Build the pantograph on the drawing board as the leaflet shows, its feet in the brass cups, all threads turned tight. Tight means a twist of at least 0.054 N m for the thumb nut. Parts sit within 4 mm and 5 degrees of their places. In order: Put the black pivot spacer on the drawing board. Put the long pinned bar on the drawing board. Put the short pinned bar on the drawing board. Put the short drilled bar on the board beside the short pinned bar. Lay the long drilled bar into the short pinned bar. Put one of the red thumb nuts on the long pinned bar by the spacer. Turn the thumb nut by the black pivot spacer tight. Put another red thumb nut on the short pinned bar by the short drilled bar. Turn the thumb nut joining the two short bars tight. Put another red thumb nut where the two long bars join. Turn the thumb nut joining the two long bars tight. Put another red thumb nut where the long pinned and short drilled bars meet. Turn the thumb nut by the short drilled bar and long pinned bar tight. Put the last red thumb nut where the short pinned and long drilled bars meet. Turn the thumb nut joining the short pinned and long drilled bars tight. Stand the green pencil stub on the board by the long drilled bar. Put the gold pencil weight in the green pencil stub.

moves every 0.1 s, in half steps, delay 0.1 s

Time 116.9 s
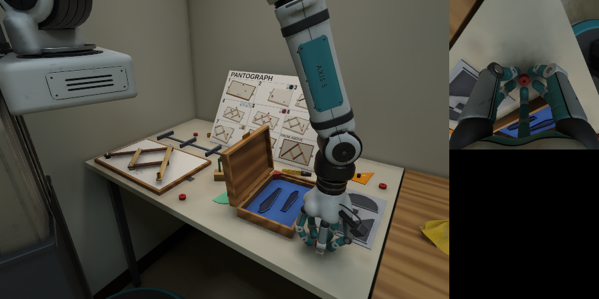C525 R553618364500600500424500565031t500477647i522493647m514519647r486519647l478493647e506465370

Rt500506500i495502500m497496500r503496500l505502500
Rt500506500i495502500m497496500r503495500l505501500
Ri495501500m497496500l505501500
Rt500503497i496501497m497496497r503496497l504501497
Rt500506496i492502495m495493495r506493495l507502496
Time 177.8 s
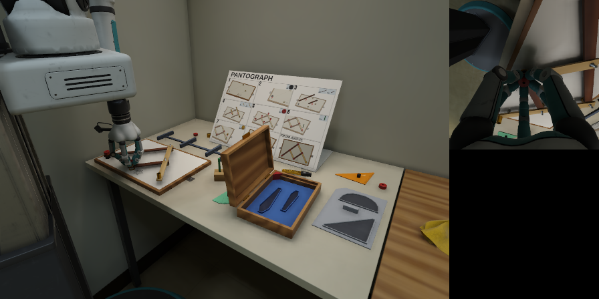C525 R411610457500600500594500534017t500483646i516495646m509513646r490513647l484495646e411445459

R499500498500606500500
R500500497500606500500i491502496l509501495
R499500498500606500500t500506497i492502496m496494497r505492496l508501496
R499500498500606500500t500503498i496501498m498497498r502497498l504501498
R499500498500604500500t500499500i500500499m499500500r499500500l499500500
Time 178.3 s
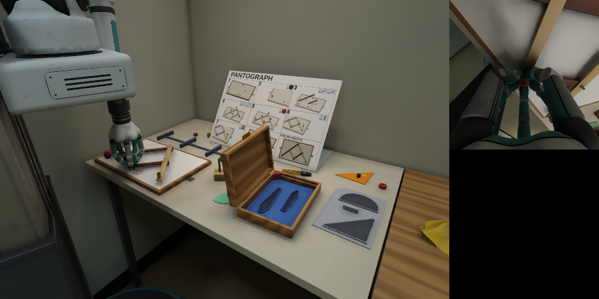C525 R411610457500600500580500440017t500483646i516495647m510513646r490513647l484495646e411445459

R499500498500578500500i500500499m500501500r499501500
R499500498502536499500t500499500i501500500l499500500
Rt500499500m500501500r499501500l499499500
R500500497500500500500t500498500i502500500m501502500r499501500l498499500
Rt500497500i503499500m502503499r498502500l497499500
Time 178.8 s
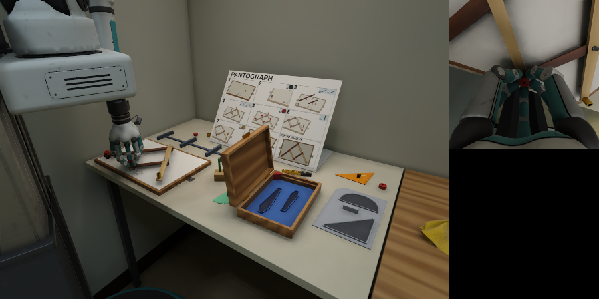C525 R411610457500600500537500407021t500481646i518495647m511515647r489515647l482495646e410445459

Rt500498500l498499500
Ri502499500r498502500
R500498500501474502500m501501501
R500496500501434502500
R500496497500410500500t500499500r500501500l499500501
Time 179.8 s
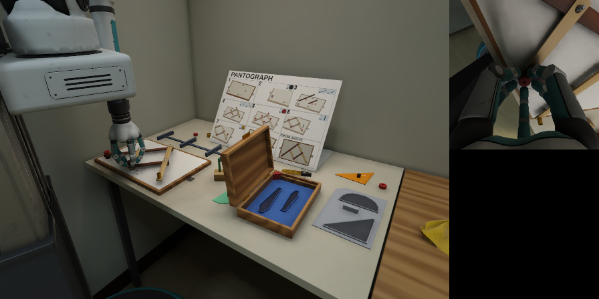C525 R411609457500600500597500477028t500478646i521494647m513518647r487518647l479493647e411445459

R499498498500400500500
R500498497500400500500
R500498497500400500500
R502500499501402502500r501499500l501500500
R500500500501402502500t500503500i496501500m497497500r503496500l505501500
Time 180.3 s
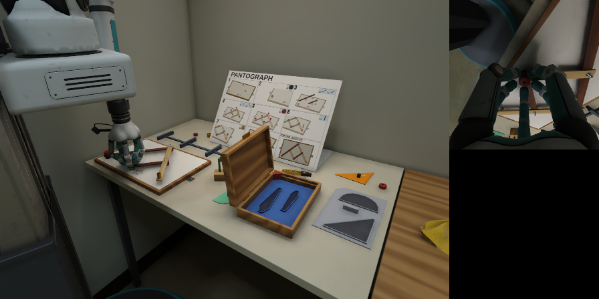C525 R411609457500600500576500564028t500478646i521494647m513518647r487518647l479493647e411445459

R500498497500400500500t500505500i495501500m497496500r503495500l506502500
R500498497500426500500m497496500r503495500l506502500
R500498497500466500500t500505500i495502499m497495499r503496499
Rt500501500i498501499m498498499l503501498
Rt500503498i494502496m496494496r505494495l508503495
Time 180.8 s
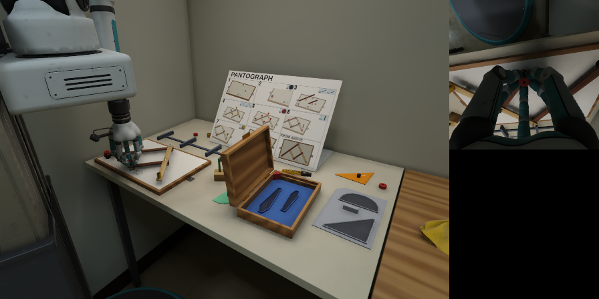C525 R411609457500600500517500599019t500483647i517494647m511515647r489514648l484494648e411445459

Rt500503497i493502496
R499500498500526500500t500504498m496494496r505493496
R499500498500566500500t500504498l508504496
R500500497500592500500
R500500497500600500500i492503496m495493496r506493495l509504495
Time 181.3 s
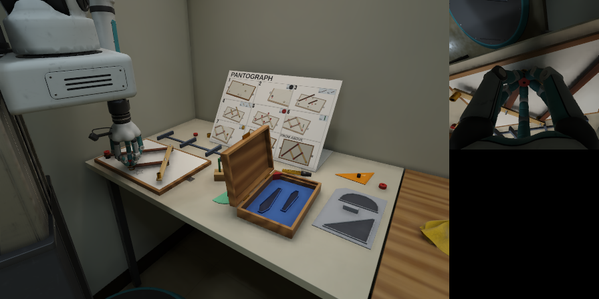C525 R411610457500600500538500592018t500483646i516494646m510514646r490513647l485495647e411445459

R500500497500602500500t500505497i491503495m494492495r506492494l510504494
R500500497500602500500t500506497i490504495m493492494r507491494l511504494
R499500498500600500500r506491494
R499498498500600500500r506491495
R502498499500592500500
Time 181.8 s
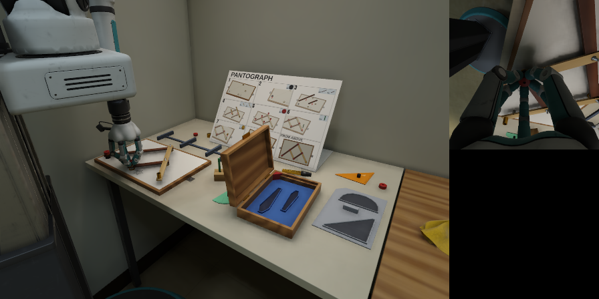C525 R411610457500600500597500524017t500484646i516494646m510514646r490513646l485495646e411445459

R502500499500580500500
R500500497502574499500
R500500497502572499500t500503499i494504497m495495497r503493497l507501497
R500500497500570500500t500503498i494505496
R500500497500570500500i494506496m493496497r502492496l508500496
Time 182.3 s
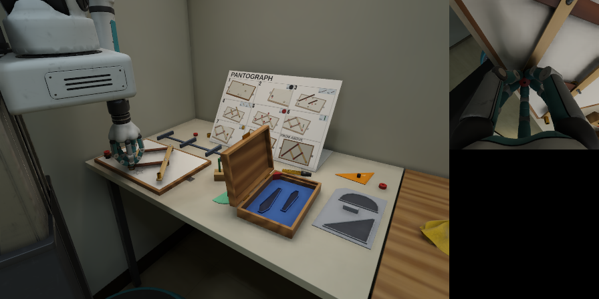C525 R411610457500600500587500451017t500483646i516493646m511513646r492514647l485496647e411445459

R500500497500570500500t500505498i493507496m492495496r502491496l509499496
R499500498500570500500t500505498i493508496m490496496r501489495l511498495
R499500498500554500500t500506497i492510495m489496495r500487494l513497494
R500500497i494511495m487497495r500486494l513496494
R500500497500506500500i494513495r499486494l513494494
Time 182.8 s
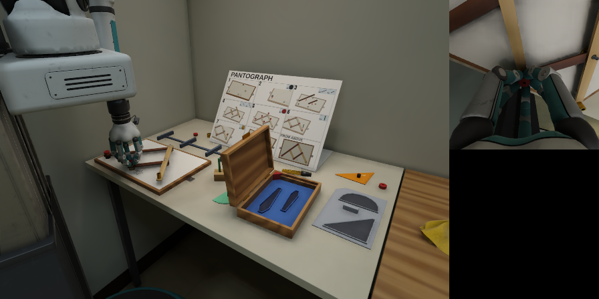C525 R411610457500600500544500410017t500484646i514491646m513511646r493515647l484498647e411445459

hold
Ri494510495m490496495r501488494l512496494
Rt500503499i497504498m495498498r500494498l506498498
Rt500499500i500501500m501500500r500500501l500500501
Ri501501500r499500500l499500500
Ri501501500m500501500r499500500
Rt500499500i502501500m500501500r499500499l499499499
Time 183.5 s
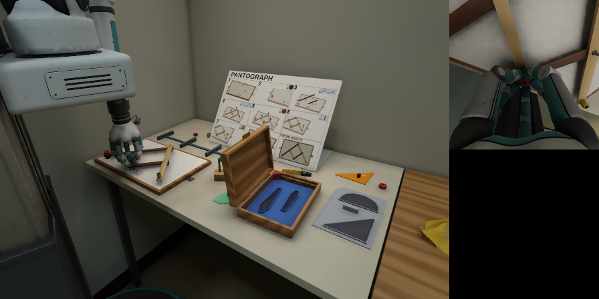C525 R411610457500600500542500409020t500482646i515489646m514512646r493516647l483498647e411445459

Rt500498500i502501500m500502500r498501500l499498500
Rt500495500i505500500m502504500r497504500l496497500
Rt500497500i505500500r497503500l496498500
Rm501503500r497503500l496498500
Rt500499500i502502501m500503500r497501500l498498500
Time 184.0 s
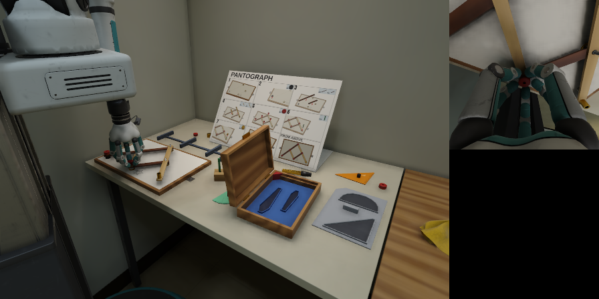C525 R411610457500600500541500409028t500478646i520490646m515516646r490519647l479496646e411445459

Ri501502501m499502500r497500500l499498500
R502490499t500498500i502502500m500502500r497500500l499498500
R502476499t500498501i502501500m500502500
R505470506501490502500i502501500l499499500
R511474519501476502500
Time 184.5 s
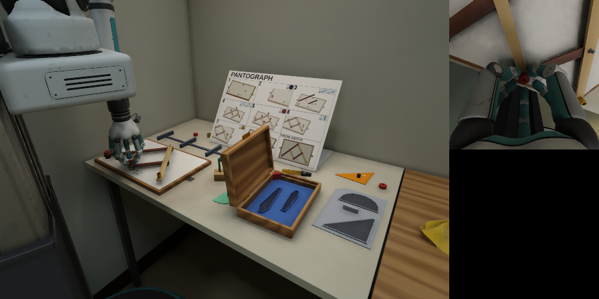C525 R411607457500600500542500409032t500476646i522492646m515519646r486520647l477493646e411443458

R521486532500460500500
R527494547499444498500
R531498552499440498500
R531498552500446500500
R531498549501454502500
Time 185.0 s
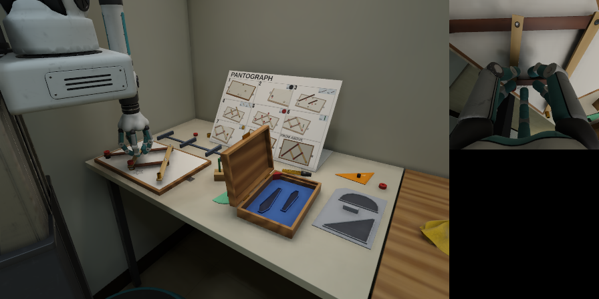C525 R417604468500600500577500436033t500475647i523492646m515520646r486520647l477493646e417440457

R529498549501456502500
R534498557501452502500
R547498580500434500500
R561498602500418500500
R567498610500412500500
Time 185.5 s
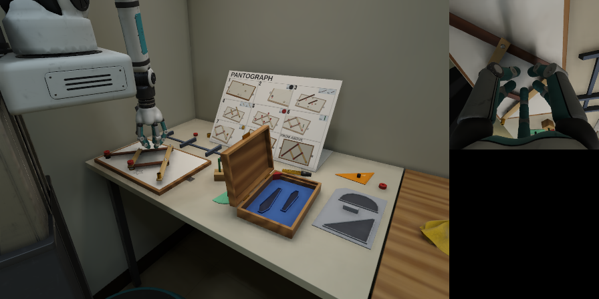C525 R427604487500600500598500482033t500475647i523492646m515520646r486520647l477493646e425443458

R568498612502412499500
R567498610502412499500
R567498610502410499500
R565498611502410499500
R564498607502412499500
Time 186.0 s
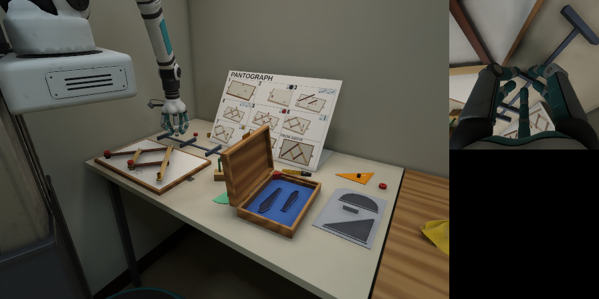C525 R446604517500600500580500561033t500475647i523492646m515520646r486520647l477493646e435454462

R557498597501412502500
R550498585501414502500
R540504567502424499500
R530516550503438498500
R518534531502458499500
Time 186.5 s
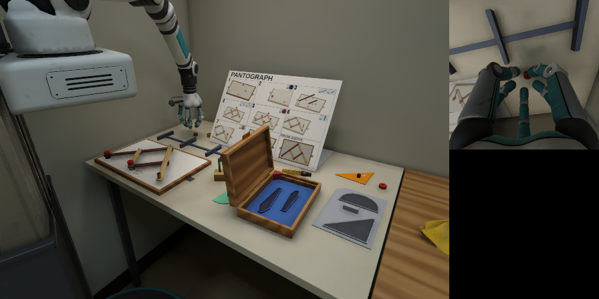C525 R459606541500600499516501599033t500475647i523492646m515520646r486520647l477493646e441474466

R509542516503478500500
R504534505503490500500
R500520500
hold
hold
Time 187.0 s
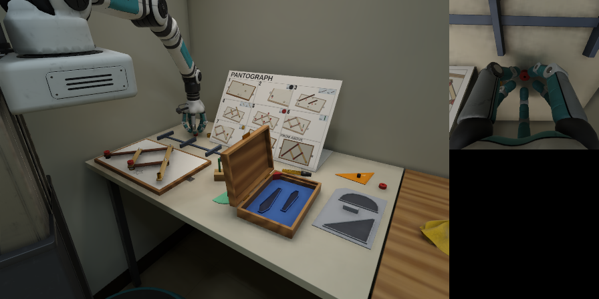C525 R461614544499600500500500600033t500475647i523492646m515520646r486520647l477493646e442488466

hold
R499498496
R499500496
R500506497
R499512498
R498514497
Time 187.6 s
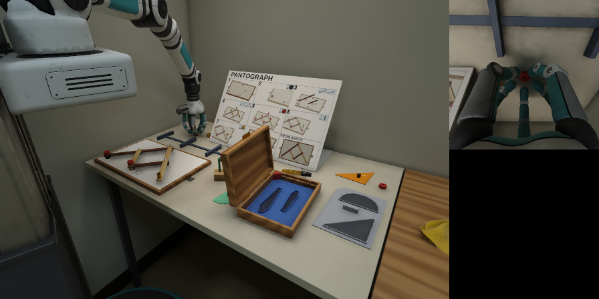C525 R461615544500600500500500600033t500475647i523492646m515520646r486520647l477493646e442489466

R498512497t500503500i498501500m499499500r501498500l502500500
R499508496t500506500i495502500m497496500r503495500l505502500
R500504497i492503500m495493500r503496500l508503500
Rt500506500i495501500m497496500r503496500l505502500
Rt500506500i495501500m497496500r503496500l505501500
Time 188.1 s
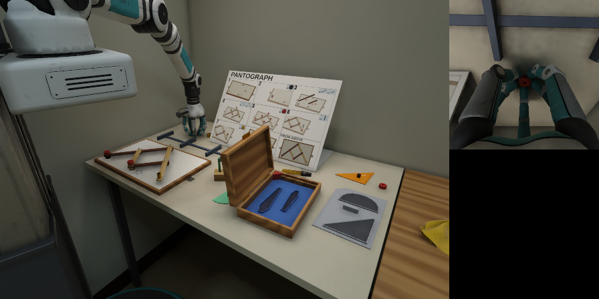C525 R461619544499600500500500600024t500480647i519494647m512517647r488516647l481494647e442492466

Rt500501499i499500499m499499499r501499499l502500499
Rt500503498i494502497m496495497r503495497l506502497
Rt500505496i492503495m495493495r505493495l508503495
Rm495494496r504494496
hold
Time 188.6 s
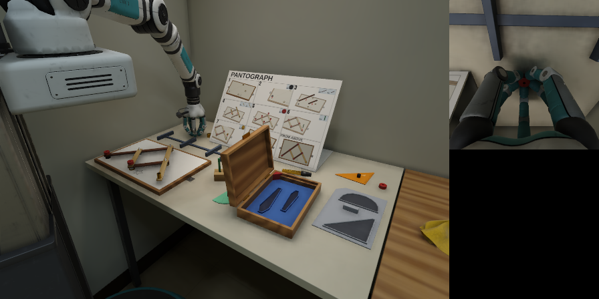C525 R461619544500600500500500600018t500484646i516495646m510514646r490514646l484495646e442492466

Rt500504498
Ri494502497
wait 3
R498496497
R496496495
hold
hold
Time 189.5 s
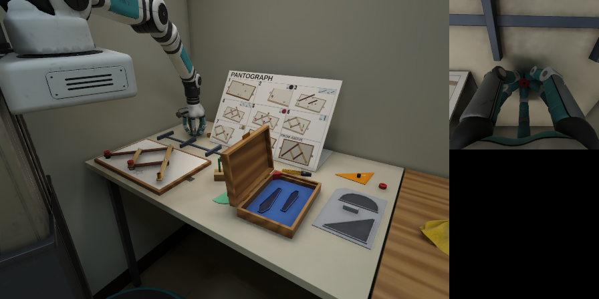C525 R461618544500600500500500600018t500484646i516495646m510514646r489514646l484495646e442492466

R500484497
R499466496499498498500
R497440490499486498500
R494420485500472500500
R489418476500452500500
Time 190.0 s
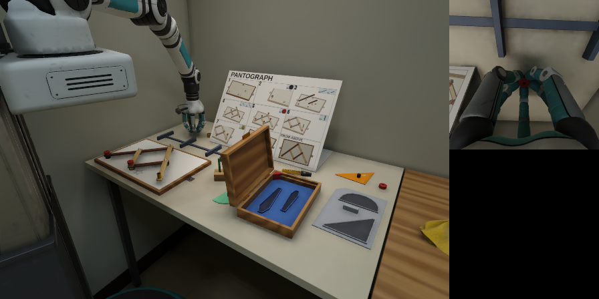C525 R461612543500600500496500600018t500484646i516495646m510514646r489514646l484495646e442484466

R485432466500436500500
R482456456500424500500
R479478448498418501500
R476494441498414501500
R474498437500414500500
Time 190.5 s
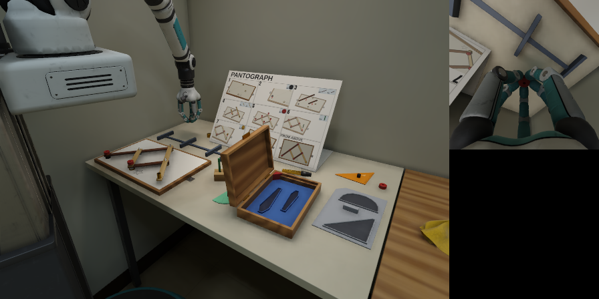C525 R457598534500600500440500580018t500484646i516495646m510514646r489514646l484495646e440462464

R472498436499414498500
R472496436499414498500
R472496436498414501500
R474498437498414501500
R472498439500416500500
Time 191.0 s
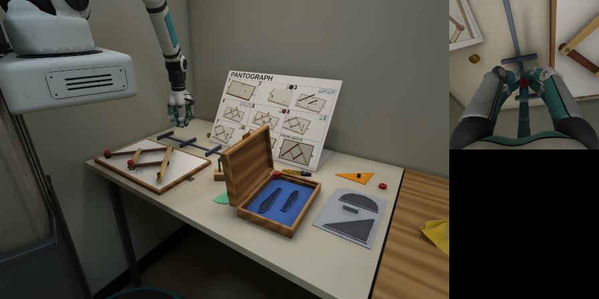C525 R450597518500600500401500512018t500484646i516495646m510514646r489514646l484495646e438451460

R474498437500416500500
R475498439500414500500
R476498443500414500500
R479498451498418501500
R483498460498426501500
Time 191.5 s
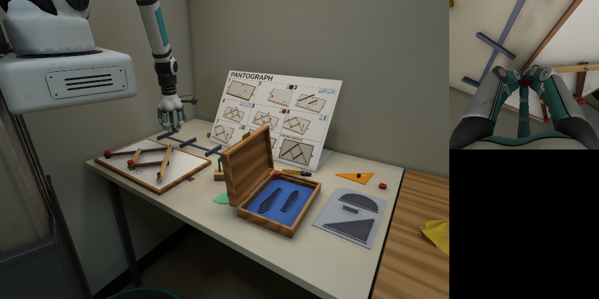C525 R443598502500600500422500438018t500484646i516495646m510514646r489514646l484495646e435443457

R487498470500442500500
R492500479500458500500
R496504488500476500500
R498510494
R500510497
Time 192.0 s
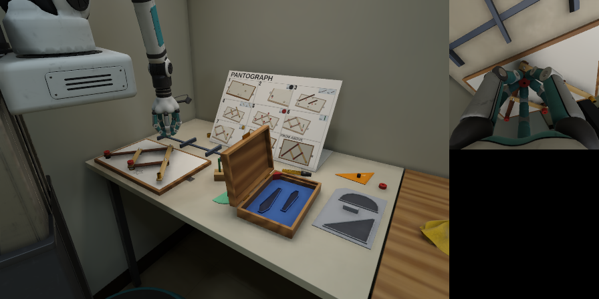C525 R440598495500600500460500409018t500484646i516495646m510514646r489514646l484495646e433441456

R499506498
R500502497
R500500497
R500500497
hold
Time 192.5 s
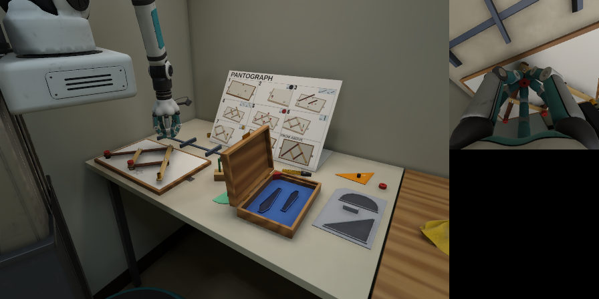C525 R440600495500600500460500408018t500484646i516495646m510514646r489514646l484495646e434443457

hold
hold
hold
R499498498500498500500t500503499i493502497m496494496r505495497l507503496
hold
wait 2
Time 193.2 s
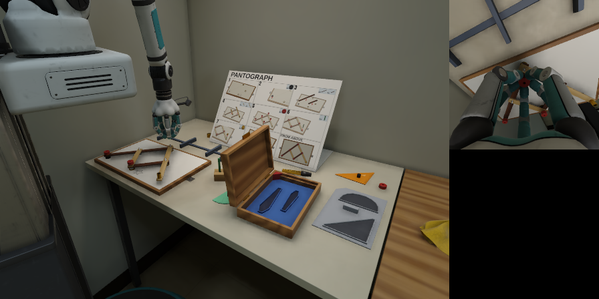C525 R440600495500600499461500408018t500483646i516495646m511513646r490514646l484495646e434443457

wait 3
R500500497t500504498i492503496m494494496r504494497l508503496
R500502497t500505497i491503495
R500508497r504494496
R500512497m494493496
R500516497
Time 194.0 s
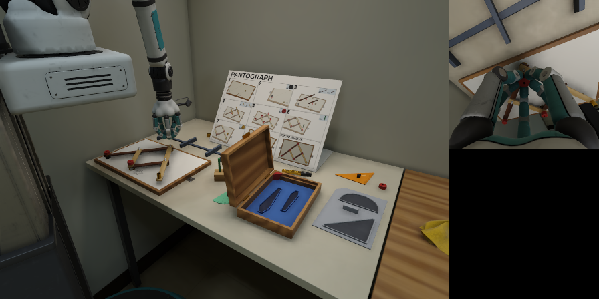C525 R440601495500600499461500408018t500484646i515495646m510514646r490514646l484495646e434444458

R500520497
R500520497
R499518498
R499516498
R499512498
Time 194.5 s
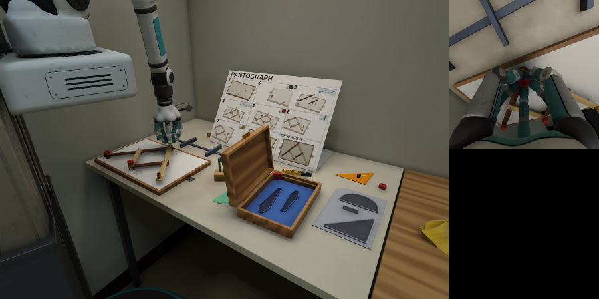C525 R440607495500600499461499408018t500484646i515495646m510513646r490514646l484495646e434449460

R500506497
R500504497
hold
hold
hold
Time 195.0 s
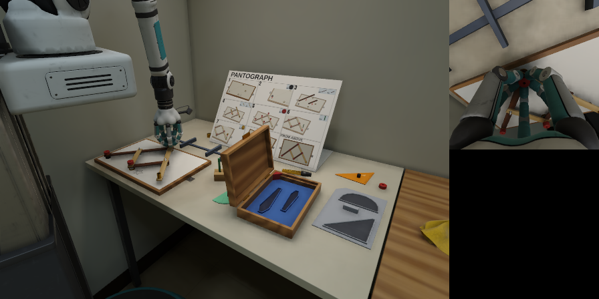C525 R440609495500600499461500408018t500484646i515495646m510513646r490514646l484495646e434451461

R499498498502544499500
R499498498502588499500
R499498496501604502500
R500498497501606502500t500504498i492504495l509503495
R500498497500606500500
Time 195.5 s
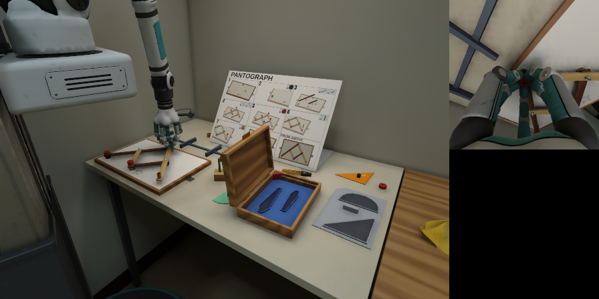C525 R440609495500600500415500447018t500484646i515495646m510513646r490514646l484495646e434451461

R499498498500606500500
R499498498500606500500
R499498498500606500500
R500498497500606500500
R500498497500606500500
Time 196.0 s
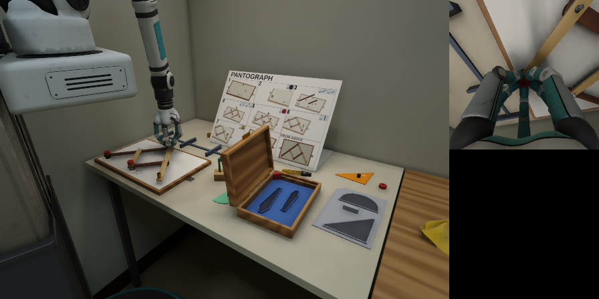C525 R440609495500600500409500542018t500484646i515495646m510513646r490514646l484495646e434451461

R500498497500606500500
R499498498500606500500
R499498498500606500500
R500500497500606500500
R500500497500606500500
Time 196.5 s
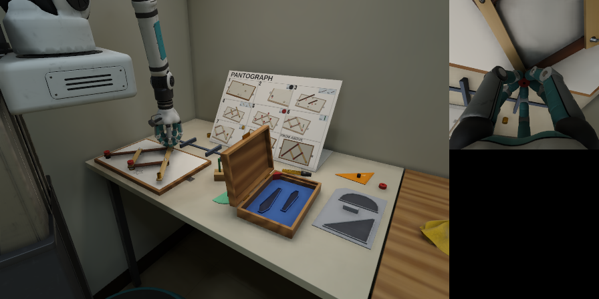C525 R440609495500600500485500599018t500484646i515495646m510513646r490514646l484495646e434451461

R500498497500606500500
R500498497500606500500
R500498497500606500500
R500500497502606499500i492504496m493493495r503493497
R500500497502606499500
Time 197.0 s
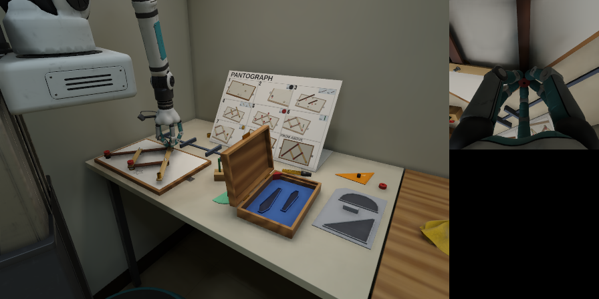C525 R440609495500600500574500567018t500484646i516495646m510513646r490514646l484495646e435451461

R500498497500606500500
R500498497500606500500
R500500497500606500500
R499500498500606500500
R500500497500606500500
